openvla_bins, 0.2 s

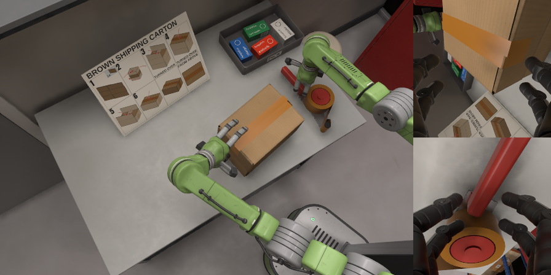R 380 -208 1312, 11 30 95, 42 -88 23, 44, tips 19 -30 146, 18 31 147, -18 29 146, -18 -31 146. L 76 8 1039, 51 -34 79, -41 72 57, 100, tips 18 58 147, 18 -58 147, -18 -58 147, -18 58 147. Base. Camera 2076, 2 -33 -94

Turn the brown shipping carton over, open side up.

123 126 101 123 106 120 56 128 137 129 128 120 128 128 119 129 128 133 129 126 133 127 163 114 176 203 128 128 128 128 128 128 128 128 128 128 128 128 128 128 128
